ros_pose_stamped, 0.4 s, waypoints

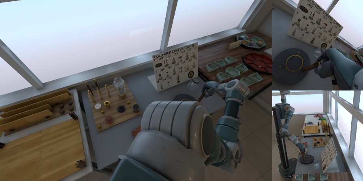R -89 -680 164, 2 -1 -100, 58 -82 2, 4, tips 9 34 124, 16 62 125, 6 45 69, -10 42 62, -21 41 56. Base. Head -61 53. Camera 83 -73 804, 29 -53 -80, -88 -48 0
pose: {position: {x: -0.0889, y: -0.6799, z: 0.1643}, orientation: {x: 0.953, y: 0.303, z: 0.006, w: 0.010}}
gripper: {position: 0.0039}
thumb: {thumb_x: 0.0093, thumb_y: 0.0343, thumb_z: 0.1237}
index: {index_x: 0.0159, index_y: 0.0616, index_z: 0.1254}
middle: {middle_x: 0.0065, middle_y: 0.0448, middle_z: 0.0693}
ring: {ring_x: -0.0101, ring_y: 0.0419, ring_z: 0.0620}
little: {little_x: -0.0214, little_y: 0.0409, little_z: 0.0557}
base: {forward: 0.0000, left: 0.0000, turn_left: 0.000}
head: {pan: -1.070, tilt: 0.921}

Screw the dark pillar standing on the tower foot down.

pose: {position: {x: -0.0880, y: -0.6785, z: 0.1651}, orientation: {x: 0.953, y: 0.302, z: 0.007, w: 0.009}}
gripper: {position: 0.0131}
thumb: {thumb_x: 0.0154, thumb_y: 0.0279, thumb_z: 0.1245}
index: {index_x: 0.0147, index_y: 0.0674, index_z: 0.1253}
middle: {middle_x: 0.0064, middle_y: 0.0448, middle_z: 0.0689}
ring: {ring_x: -0.0102, ring_y: 0.0419, ring_z: 0.0616}
little: {little_x: -0.0214, little_y: 0.0410, little_z: 0.0553}
base: {forward: -0.0001, left: 0.0000, turn_left: 0.000}
head: {pan: -1.069, tilt: 0.921}
